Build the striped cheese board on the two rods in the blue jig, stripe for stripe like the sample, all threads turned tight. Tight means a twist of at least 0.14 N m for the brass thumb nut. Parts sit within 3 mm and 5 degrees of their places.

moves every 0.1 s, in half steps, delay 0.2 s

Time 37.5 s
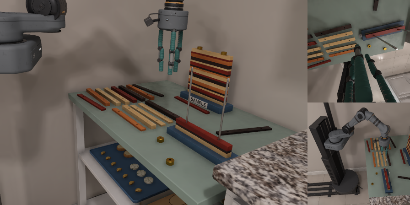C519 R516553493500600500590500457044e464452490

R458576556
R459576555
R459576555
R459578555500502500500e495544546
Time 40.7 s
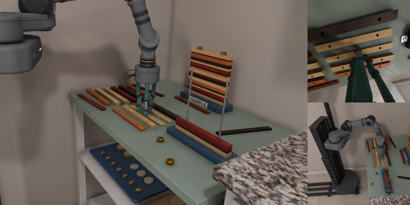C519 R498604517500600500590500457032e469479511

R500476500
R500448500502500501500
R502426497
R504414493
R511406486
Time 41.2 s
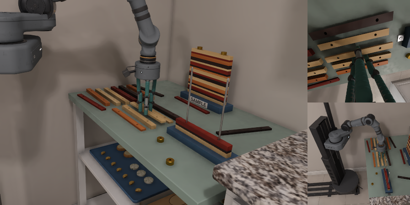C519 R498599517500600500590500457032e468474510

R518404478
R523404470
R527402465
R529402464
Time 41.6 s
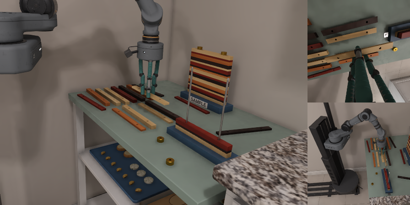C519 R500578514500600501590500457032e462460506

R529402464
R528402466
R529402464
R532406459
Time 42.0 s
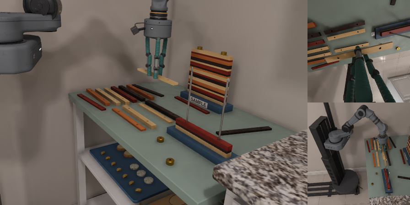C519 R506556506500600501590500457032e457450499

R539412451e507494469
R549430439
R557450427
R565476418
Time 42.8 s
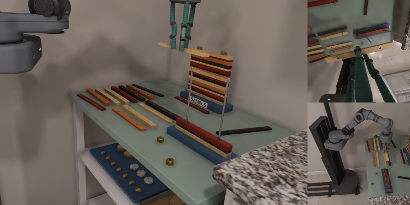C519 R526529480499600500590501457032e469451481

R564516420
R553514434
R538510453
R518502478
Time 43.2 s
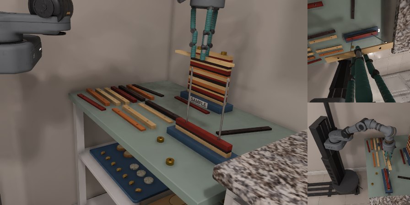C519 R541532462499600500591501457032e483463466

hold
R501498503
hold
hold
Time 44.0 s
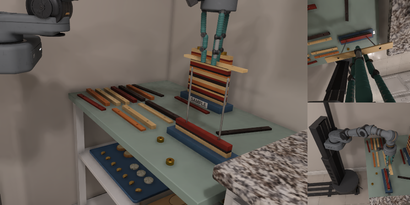C519 R546533456500600500591500457032e488470460

hold
hold
hold
R495512497
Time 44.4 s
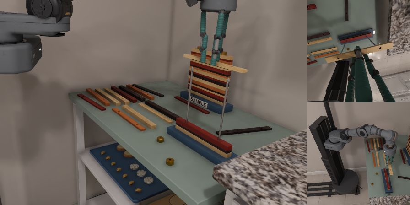C519 R546533455500600500590500457032e488470460

R489526495
R490528496
R497524498
R501526498
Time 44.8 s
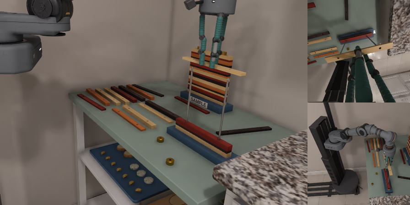C519 R544536455500600500591500458032e486468461

R500526500
R500522500
R500518500
R500510500
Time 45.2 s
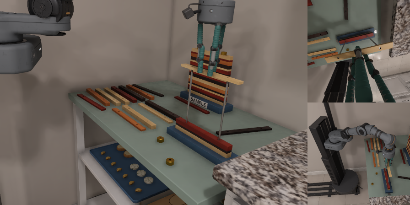C519 R544542455500600500590500457032e486468462

hold
hold
R500524500e502516508
R500552500497500501500e506524513
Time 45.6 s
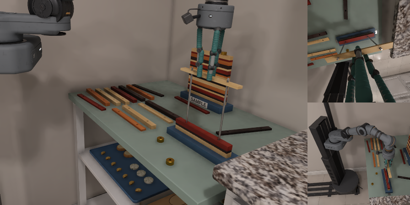C519 R544544455500600500590500457032e486468463

R502582501e507530511
R502602501e508538510
R501612498e511548505
R500610500501500498500e512556503
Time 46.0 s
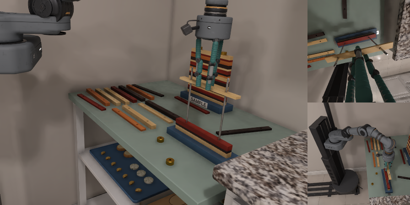C519 R544555455499600499591500458032e487473464

R500602500
R500588500
R500562500
R500536500
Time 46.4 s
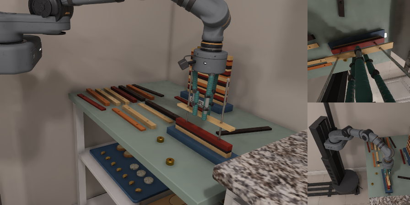C519 R544579455499600499590500457032e490485465

R500514500
hold
hold
R500500500500500500511
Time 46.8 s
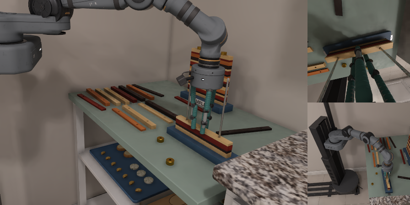C519 R544588455500600499590500457032e491491465

hold
hold
hold
hold
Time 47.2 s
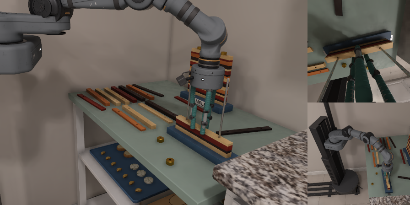C519 R544588455500600499590500457040e491491465

hold
R500476500
R502452501
R510438511
R520440522500498500500
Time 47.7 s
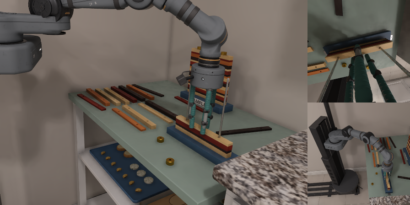C519 R544587455500600499590500457043e491489465

R525462525501486498500
R526488523501474494500
R524504522501468491500
R523508524498464492500
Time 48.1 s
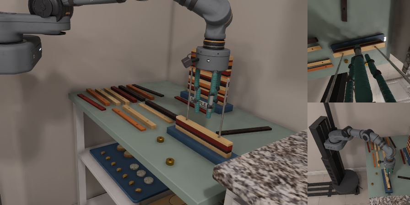C519 R548575458501600499592499462043e491484466

R521510523496464491500
R523512519496466491500
R523512519496466491500
R522512521496464491500
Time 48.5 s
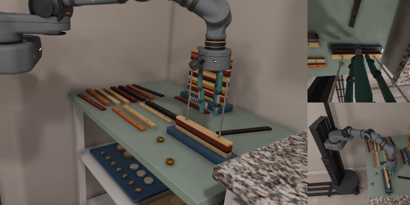C519 R553576463507600499599493487043e491485469

R522512521496464491500
R522512521495466490500e501512517
R523512519495466490500
R522512521494466491500
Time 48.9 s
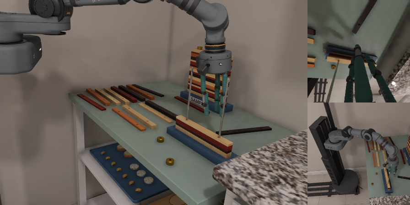C519 R558579468514599499598486514043e492486471

R522512518494466491500
R522512518492466490500
R522512521492466490500
R523512524492466490500
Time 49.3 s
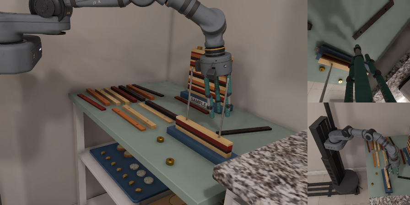C519 R563582472521598499590481540043e492489474

R522510521491466492500
R521512520489466491500
R522514518489466491500
R521516520489468491500
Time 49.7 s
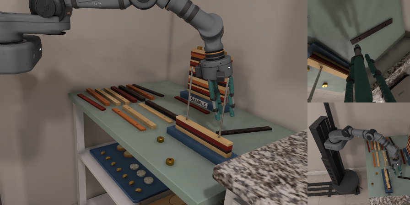C519 R568584477528596499574479564043e493491477

R518520516491472492500
R515526514493476493500
R511534509496486495500
R507538504
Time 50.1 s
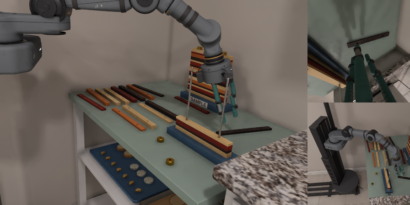C519 R572588481534594499555481581043e493494479

R503526502
hold
hold
hold
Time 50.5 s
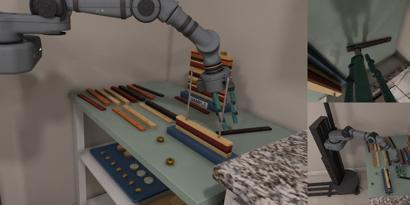C519 R574595482536593499550482585043e494500479

R500502500
R500506500
R498510499
R498510499
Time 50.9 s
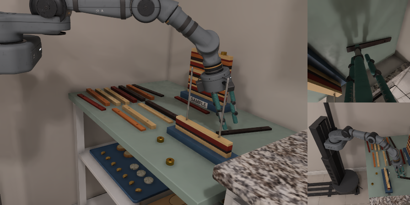C519 R573595482536593499550482585043e494500480

R499510502498500499500
R499510502
R499512502
R500512500
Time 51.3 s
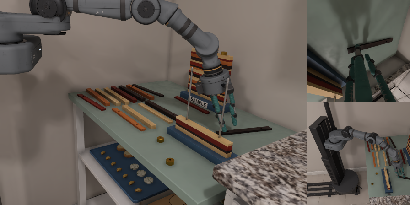C519 R573597482536593499550482585043e494502480

R500512500
R500510500
R500510500
R500510500
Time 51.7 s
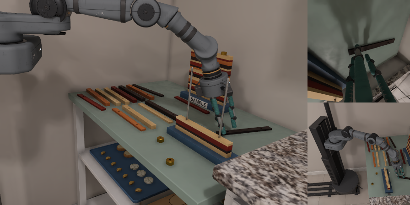C519 R573600482536593499550482585043e494504480

R500508500
R500506500
R500504500
R500504500
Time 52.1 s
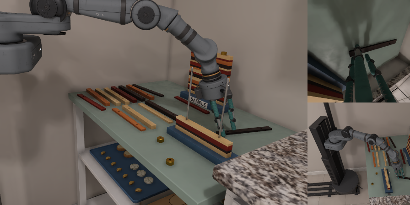C519 R573602483536593499550482585043e494506480

R500506500
R500500500
hold
hold
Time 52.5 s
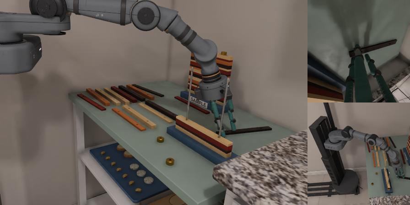C519 R573602483537593499549482585043e494506480

R498500499
R500500500
hold
R500500500500500500483
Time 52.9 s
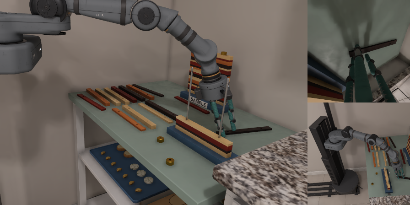C519 R573602483536593499550482585043e494506480

hold
hold
hold
hold
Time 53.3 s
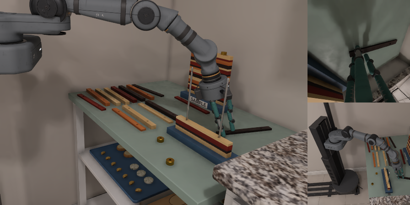C519 R573602483536593499550482585033e494506480

hold
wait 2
R492498509499504502500
R484496523501508503500
R475496536501512503500
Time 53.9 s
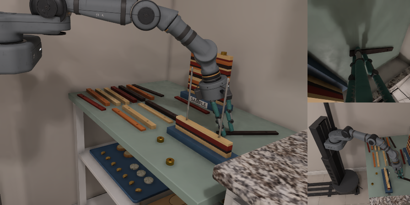C519 R573602483536593499550482585027e494506480

R467498543501518503500
R462500547501522503500
R460500550498522503500
R459500552500522504500
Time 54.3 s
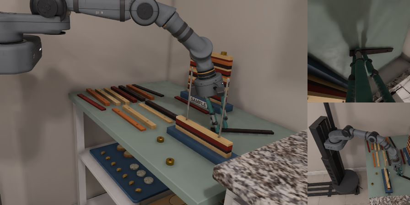C519 R568602490534594496558482580027e492502487

R459500552501522503500
R460500550501522503500
R459500552500522504500
R460500550500522504500
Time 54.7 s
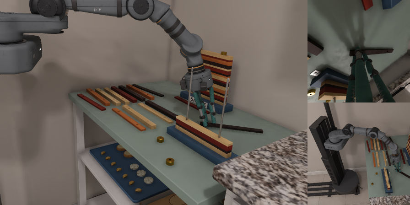C519 R559602501531595491571483569027e488499498

R459502552501522503500
R459500552501522503500e476506546
R459500552501522503500e473506544
R459500552502522504500e478508540
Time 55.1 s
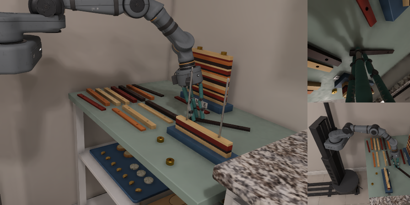C519 R550602512527595486582485555027e483498509

R460502550502522504500e480506537
R460502550501522503500
R459500552501522503500
R457500554503522502500
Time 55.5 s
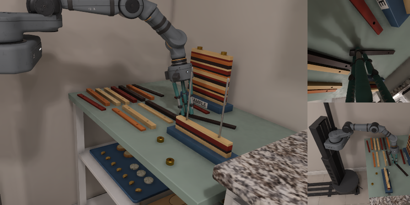C519 R541602524522596484590486540027e478500518

R459500552503522502500
R463500545501520503500
R467502538501516503500
R475504529502512501500
